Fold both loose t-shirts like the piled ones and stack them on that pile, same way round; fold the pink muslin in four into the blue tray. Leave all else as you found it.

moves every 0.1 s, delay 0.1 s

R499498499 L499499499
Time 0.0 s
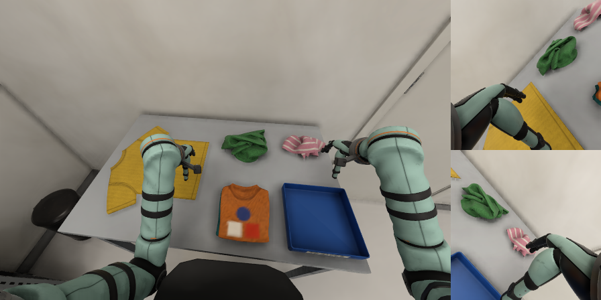C550 R584605328500600500508500600081t513490603i518589604m503590605e606605251 L471614332500600500492500400081t513510603i518411604m503410605e454620257

B500504500
B500513499
B500524497
B500536496
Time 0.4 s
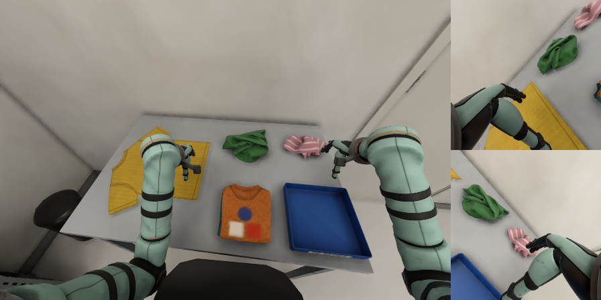C550 R583605328499600500508500600081t513490603i518589604m503590605e605605251 L470613332499600500492500400081t513510603i518411604m503410605e453620257

B500547495
B500554494
B501559494
L501498499 B501562494
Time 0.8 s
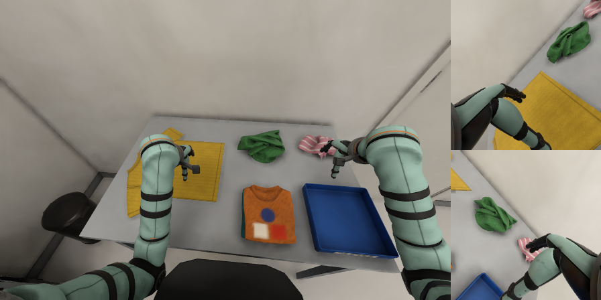C550 R583605328500600500508500600081t513490603i518589604m503590605e609605251 L470614332500600500492500400081t513510603i518411604m503410605e457620257

B500562494
B500560494
B500555494
B500547495
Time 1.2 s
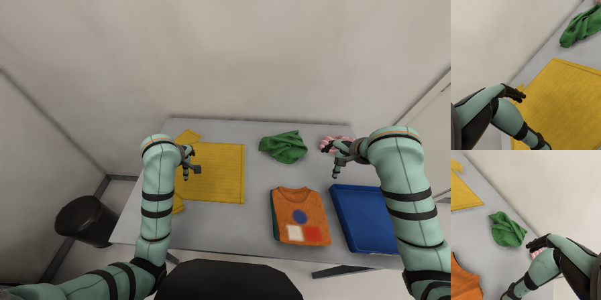C550 R584605328500600500508500600081t513490603i518589604m503590605e610605251 L471614332500600500492500400081t513510603i518411604m503410605e458620257

B500538496
B500527497
B500514499
hold
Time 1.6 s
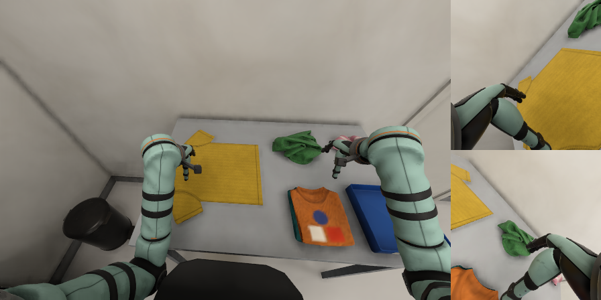C550 R585604328500600500508500600081t513490603i518589604m503590605e609605250 L472614332500600500492500400081t513510603i518411604m503410605e457620257

hold
hold
hold
hold
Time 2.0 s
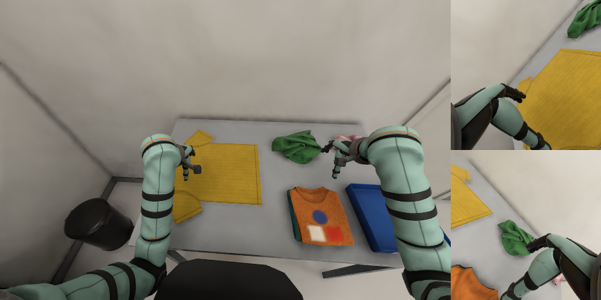C550 R584605328499600500508500600081t513490603i518589604m503590605e605605251 L471613332500600500492500400081t513510603i518411604m503410605e453620258

R491500498t500502501i500498501m500497500 L496501496t500498501i500502501m500503500
R487504496t500508501i500492501m500492500 L497503492t500492501i500508501m500508500e489503495
R483507494t500511501i500489501m500488500 L497504488t500489501i500511501m500512500e481505493
R477509493t500513500i500488500m500488500 L495506485t500487500i500512500m500512500e477505490
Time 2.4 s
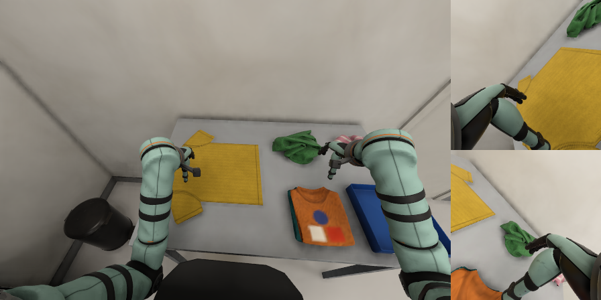C550 R580607327500600500508500600076t513495604i518583606m503584605e605606250 L470615329500600500492500400076t513505604i518417606m503416605e452620256

R473511493t500511500i500489500m500488500 L494507483t500489500i500511500m500512500e475504488
R471512493t500512500i500489500m500488500 L493508482t500488500i500511500m500512500e474504486
R470512493t500514500i500489500m500488500 L493509482t500486500i500512500m500512500e473503486
R470512492t500504500i500496500m500495500 L493509482t500496500i500504500m500505500e471501487
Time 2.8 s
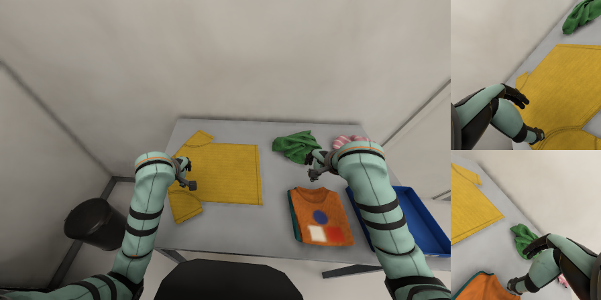C550 R569612324500600500508500600047t513509605i518569606m503569605e599610249 L468619322500600500492500400047t513491605i518431606m504431605e441622251

R471513492t500509499i500495499m500497499 L494508482t500491499i500505499m500502499e472499486
R471513493t500500499i500497500m500498500 L494508482t499500500i500503500m500502500e478499484
R471512493t500503500i500496500m500496500 L494508482t500497500i500504500m500505500e485500480
R471512492t501508499i500494499m500497500 L494509482t501492499i500506500m500504500e493502477
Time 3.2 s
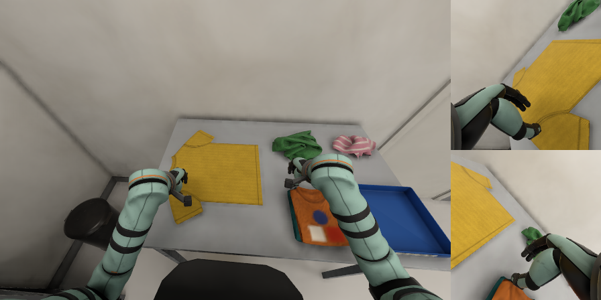C550 R556619322500600500508500600034t513516604i518563605m503564605e592614248 L465623315500600500492500400034t513484604i518438605m504436605e430623244

R472512492t502522495i500486497m500493498 L494509482t502477494i500515496m500507498e493501476
R472513492t500501500i500499500m500499500 L494508482t500498500i500502500m500501500
R471513493500500500500t499493501i500504501 L494508482t499507502i500495501
R471512493 L494508482t499512503
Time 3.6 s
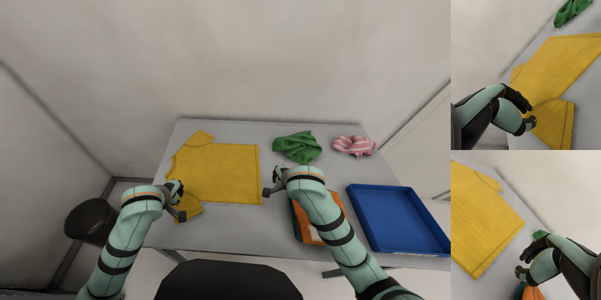C550 R543625319500600500508500600018t514527603i518555604m504559604e585617247 L463627307500600500492500400017t513473603i518446604m504441604e426622234

R474511493 L495507483
R479509494 L496506486t500502500e492496481
R484507495 L498504490500501499500e517502475
R489504496 L499503493e541505470
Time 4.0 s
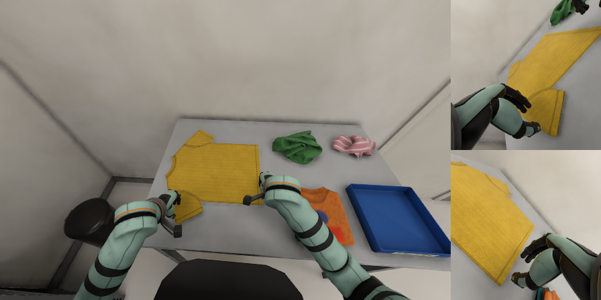C550 R533630316501600500508500600029t512518604i518560605m503560605e579619247 L461631301500600500492500400029t513481605i518440605m504440605e421621225

R495501498 L499501495500499500500e533503480
R499499499 L500499497500499501500e512501494
R500499499 L500499499e502501500
hold
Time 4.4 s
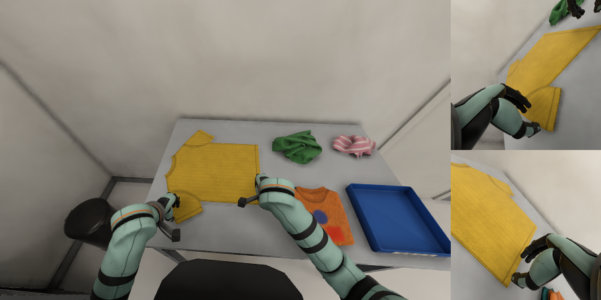C550 R530631316500600500508500600029t512518604i518560605m503560605e577620247 L460632299500600500492500400029t513481605i518440605m504440605e432622216

hold
hold
hold
R501497498
hold
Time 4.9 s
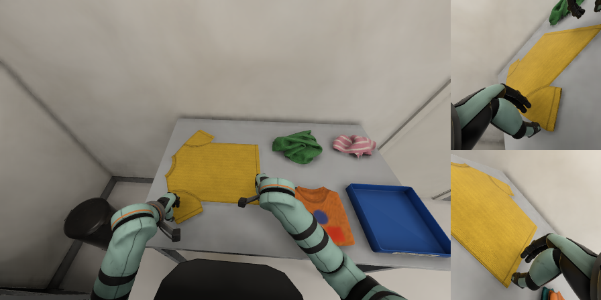C550 R530631316500600500508500600029t512518604i518560605m503560605e577620247 L460632299500600500492500400029t513481605i518440605m504440605e432622216

hold
hold
R500501500 L500501500
R501504501 L501504500e489498501
R502508501 L501506500
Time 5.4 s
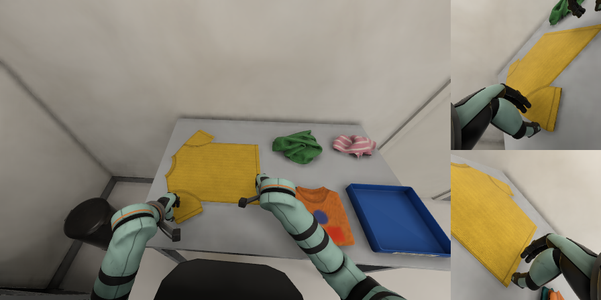C550 R530631315500600500508500600029t512518604i518560605m503560605e577620246 L460632299500600500492500400029t513481605i518440605m504440605e432622216

R502510501 L501508500
R502511501e512498500 L501511500
R502512500 L501512500
R502513500 L501512500
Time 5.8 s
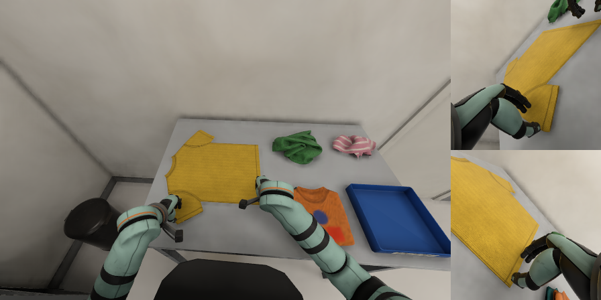C550 R531636316500600500508500600029t512518604i518560605m503560605e581619247 L461637300500600500492500400029t513481605i518440605m504440605e428621216

R501513500 L500512499
R500511499501500500500 L500511499
R500510499 L500510499
R500507499 L500507499
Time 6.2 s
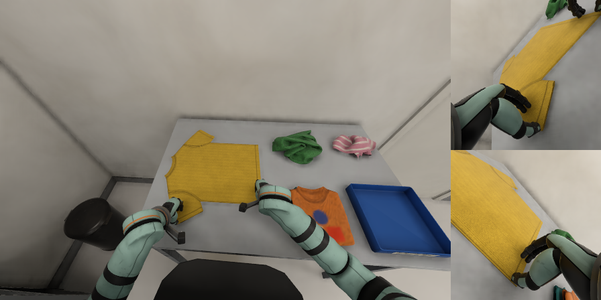C550 R531642317500600500508500600029t512518604i518560605m503560605e584618246 L461642300500600500492500400029t513481605i518440605m504440605e426620215

R500504499 L500504499
hold
hold
R500501500t500502500i500498500m500498500 L500501500t500496500i500503500m500502500
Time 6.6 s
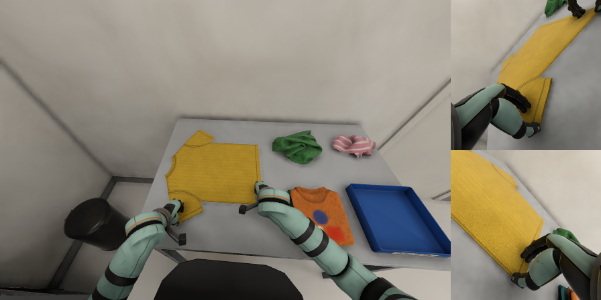C550 R531645317500600501508499600029t512518604i518560605m503560605e584618245 L461645300500600500492500400029t513481605i518440605m504440605e425620214

Rt500504500i500496500m500496500 L500502500t500494500i500505500m500504500
R500501500i500496500m500496500 L500502501i500505500m500504500
R500501501t500504500i500496500m500496500 Lt500495500i500505500m500504501
R500501502i500496500m500496500 L500502502t500495500i500505500m500504501
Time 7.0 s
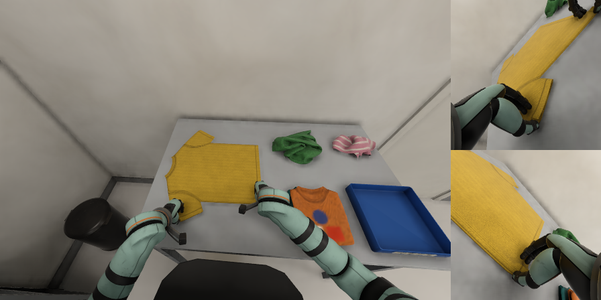C549 R531645317500600501508499600023t513522604i518557605m504557605e584618246 L461645301500600500492500400021t512477605i518444605m504444605e425620215

R500501502t500503500i500496500m500496500 L500502503t500495500i500505500m500505500
R500501503t500503500i500496500m500496500 L500502503t500495500i500506500m500505500
R501501503t500503500i500496500m500496500 L500502502t500495500i500505500m500505500
R501501503t500503501i500497501m500497501 L500502503t500495500i500506500m500505500
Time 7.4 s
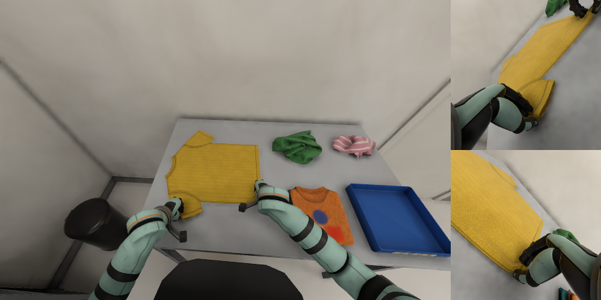C550 R531645319500600501508499600014t513524604i518551605m504552604e584618247 L461645302500600500492500400010t512472605i518450606m504450605e425620216

R500501503t500503501i500497501m500497501 L500502503t500494500i500506500m500505500
R500501502t500504500i500496500m500496501 L500502502t500494500i500506500m500505500
Rt500506499i500495500m500496500 Lt500493499i500506499m500505500
Rt500507499i500495500m500495500 Lt500492499i500506498m500505500
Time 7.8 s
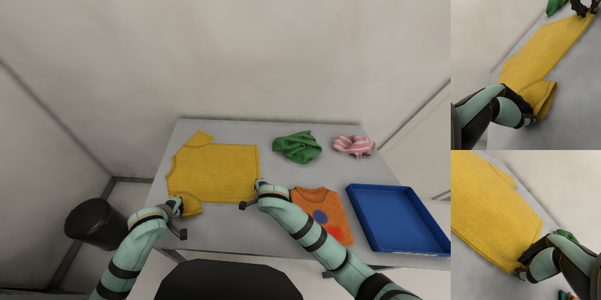C549 R532645320500600501508499600006t513528605i518546605m504547605e584618248 L461645303500600500492500400000t512468606i518456606m504456605e425621217

Ri500495500m500495500 Lt500497499i500506498m500505500
Rt500505500i500494499m500495500 Lt501494498i500502499m500501499
Rt500506500m500495500 Lt502481493i499510496m500505497
Rt500504499i500498499m500499500 Lt504469486i497517492m501508495
